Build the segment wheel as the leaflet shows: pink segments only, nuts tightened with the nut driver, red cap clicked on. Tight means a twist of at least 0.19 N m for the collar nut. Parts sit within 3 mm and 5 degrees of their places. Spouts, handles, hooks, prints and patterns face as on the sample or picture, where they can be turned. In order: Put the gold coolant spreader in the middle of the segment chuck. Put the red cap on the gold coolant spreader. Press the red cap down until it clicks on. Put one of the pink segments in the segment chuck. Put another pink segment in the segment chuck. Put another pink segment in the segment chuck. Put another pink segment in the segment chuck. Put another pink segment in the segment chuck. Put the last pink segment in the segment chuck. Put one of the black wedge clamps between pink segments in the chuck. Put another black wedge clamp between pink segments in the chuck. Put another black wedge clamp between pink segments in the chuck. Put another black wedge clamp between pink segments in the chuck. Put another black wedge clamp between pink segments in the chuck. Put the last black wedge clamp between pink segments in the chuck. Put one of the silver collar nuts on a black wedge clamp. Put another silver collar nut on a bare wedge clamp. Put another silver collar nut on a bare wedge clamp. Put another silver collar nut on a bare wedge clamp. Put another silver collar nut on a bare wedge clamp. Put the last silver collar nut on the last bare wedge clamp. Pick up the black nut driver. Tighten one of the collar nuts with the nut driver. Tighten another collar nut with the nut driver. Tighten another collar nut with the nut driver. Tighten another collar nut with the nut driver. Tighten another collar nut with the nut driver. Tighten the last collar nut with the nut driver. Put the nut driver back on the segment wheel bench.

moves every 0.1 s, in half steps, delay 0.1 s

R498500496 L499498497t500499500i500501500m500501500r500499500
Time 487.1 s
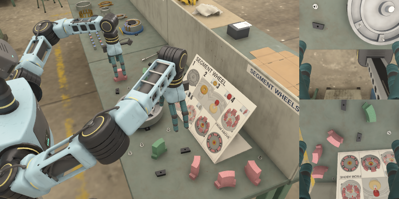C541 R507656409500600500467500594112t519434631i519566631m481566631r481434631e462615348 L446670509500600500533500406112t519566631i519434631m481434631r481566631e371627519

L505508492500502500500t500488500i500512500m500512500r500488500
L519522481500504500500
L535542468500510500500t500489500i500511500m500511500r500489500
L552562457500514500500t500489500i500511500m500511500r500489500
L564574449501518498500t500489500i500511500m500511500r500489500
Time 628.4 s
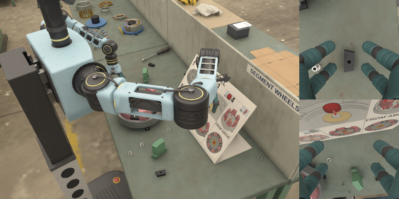C541 R542680445500600499523499403066t519459631i519541631m481541631r481459631e516617374 L435719532503596474401499487034t519525631i519474631m481474631r481525631e369629563

L497530500t500496499i500505499m500505499r500495499
L497526500t500499500i500503500m500503500r500497500
L499520499t500497499i500505499m500504499r500495499
L499514499t500500501i500500501m500499501r500501501
L499508499
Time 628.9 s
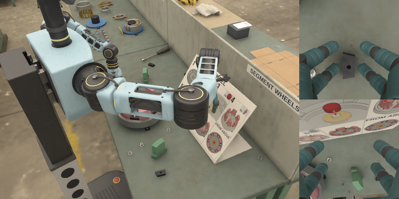C541 R542680445500600499523499403066t519459631i519541631m481541631r481459631e516617374 L435725532503596474401499488027t519522631i519479631m481479631r481521631e371631564

L499504499i500498501
Lt500501500m500499500
Lr500501500
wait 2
L499500499t500494500i500505500m500506500r500494500
Lt500489500m500510500
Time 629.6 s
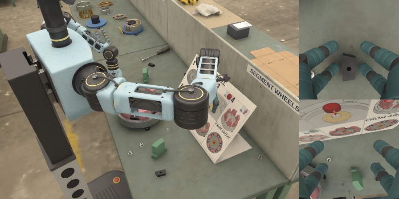C541 R542680445500600499523499403066t519459631i519541631m481541631r481459631e516617374 L435726532503596474401500488028t519523631i519478631m481478631r481522631e372631564

Lt500495500i500505500m500505500
L499500499t500495500i500505500m500505500r500494500
L499500499500502500500t500497500i500505500m500499500r500499500
Lt500497499i500503499m500504499r500496498
Lt500493497i500511496m500513495r500487495
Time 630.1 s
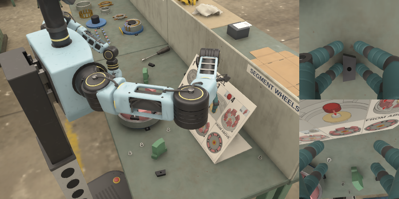C541 R542680445500600499523499403066t519459631i519541631m481541631r481459631e516617374 L435726532503596474401499488011t519513631i519485631m481483631r481517632e372631564

Lt500489494i500518491m500521490r500479490
Lt500489495i500517491m500522490r500478490
Lt500494497i500511494
Lt500500501i500501500m500512496r500488496
Lt500505503i500493503m500504499r500496499
Lt500513503i500491504
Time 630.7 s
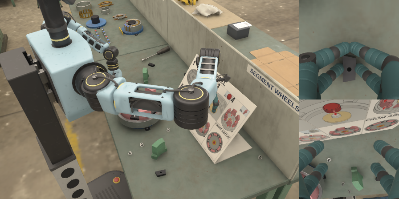C541 R542680445500600499523499403066t519459631i519541631m481541631r481459631e516617374 L435726532502596474401499489000t519507629i519494627m481485631r481516631e372631564

Lt500519503i500488503
Lt500519502i500487503
Lt500519500i500488502
Lt500516499i500488501
Li500489500
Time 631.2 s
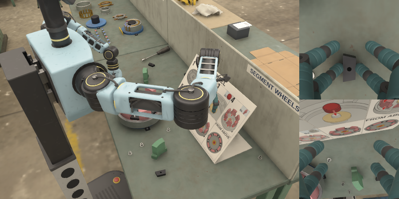C541 R542680445500600499523499403066t519459631i519541631m481541631r481459631e516617374 L435726532502596474401499489038t519532632i519478632m481484631r481517631e372631564

Li500489500
Li500489499
hold
hold
hold
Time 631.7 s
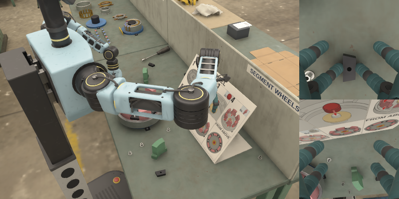C541 R542680445500600499523499403066t519459631i519541631m481541631r481459631e516617374 L435726532502596474401499489060t519540631i519464631m481484631r481517631e372631564

hold
L500476500
L506450497500498500500
L526420495500496500500
L547402489500492500500
L579396479500490500500e546480512
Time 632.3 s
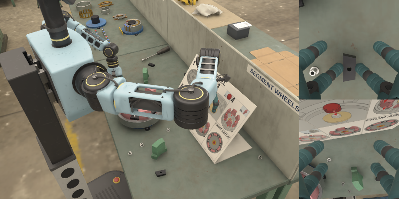C541 R542680446500600499523499403066t519459631i519541631m481541631r481459631e516617374 L436721532503596474401499488061t519540631i519463631m481484631r481517631e370630564

L603398470500490500500e577478516
L622408458500488500500
L632418448500488500500
L634428436500486500500
L633436426500486497500
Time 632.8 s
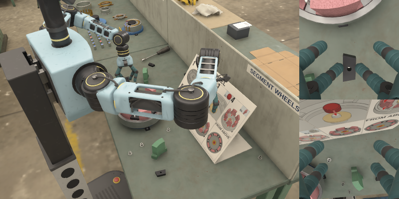C541 R542680446500600499523499403066t519459631i519541631m481541631r481459631e516617374 L456702527504597474402499481061t519540631i519463631m481484631r481517631e385626566

L629444413500484497500e638488476
L623452403500486497500e642490462
L614462394500486497500e633492453
L599474389499488499500e625494444
L579490394499490499500
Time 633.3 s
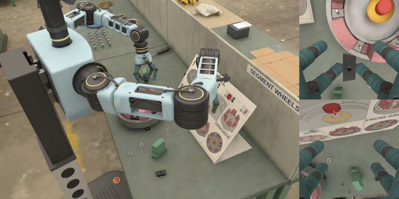C541 R542680445500600499523499403066t519459631i519541631m481541631r481459631e516617374 L481691511506597475404499472061t519540631i519463631m481484631r481517631e412624561

L557506403500492497500
L537522425500494497500
L520534448500494497500
L508530471
hold
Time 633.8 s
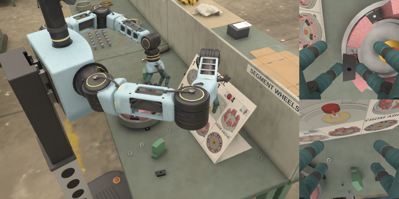C541 R542680445500600499523499403066t519459631i519541631m481541631r481459631e516617374 L493693493508597476406499466061t519540631i519463631m481484631r481517631e428625552

hold
L497502500
hold
hold
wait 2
L496498501
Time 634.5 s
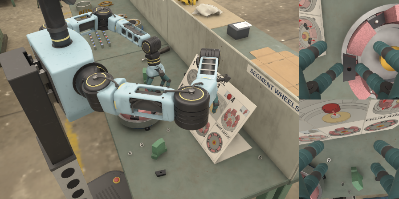C541 R542680445500600499523499403066t519459631i519541631m481541631r481459631e516617374 L494695491509597475406500465061t519540631i519463631m481484631r481517631e430627551

L494498503
hold
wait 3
L499500501
L500504503
L498510504
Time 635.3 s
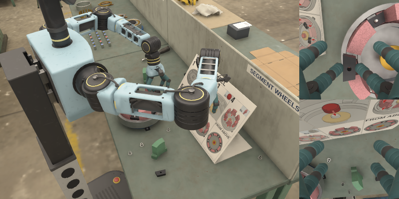C541 R542680445500600499523499403066t519459631i519541631m481541631r481459631e516617374 L494695492509597476406500465061t519540631i519463631m481484631r481517631e429627551

L498512504499500501500
L497514503
L499514501
L497514500
L497512500
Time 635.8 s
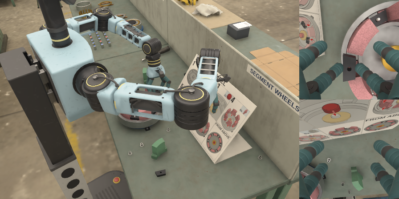C541 R542680445500600499523499403066t519459631i519541631m481541631r481459631e516617374 L494698492508596475406499465061t519540631i519463631m481484631r481517631e429628551

L497512500
L497512500
L496514501
L494514500
L492514500
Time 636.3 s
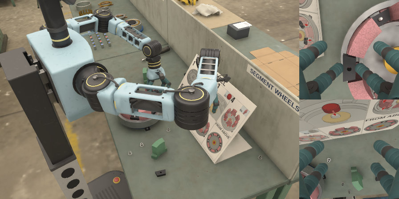C541 R542680445500600499523499403066t519459631i519541631m481541631r481459631e516617374 L494701492508596475406499465061t519540631i519463631m481484631r481517631e429630550

L490512498
L490510498
L490510498
L490510498
L492512497
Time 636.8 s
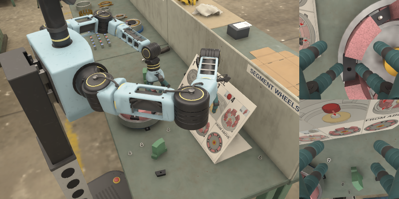C541 R542680445500600499523499403066t519459631i519541631m481541631r481459631e516617374 L493703492508596475406499465061t519540631i519463631m481484631r481517631e429631550

L493512498
L496514498
L497514500
L497514500
L497514500501500501500
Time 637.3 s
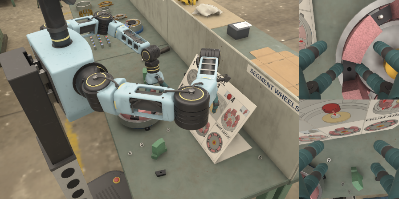C541 R542680445500600499523499403066t519459631i519541631m481541631r481459631e516617374 L492706491508596475406499465061t519540631i519463631m481484631r481517631e429632550

L496514501
L496514501
L497512503500500500500
L497512500
L497512500e504502496
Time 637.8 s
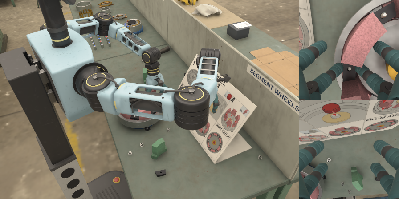C541 R542680445500600499523499403066t519459631i519541631m481541631r481459631e516617374 L492709492507597475406498465061t519540631i519463631m481484631r481517631e429634550

L497512500e504500496
hold
Li500497500
L497498500m500504499
Li500498500
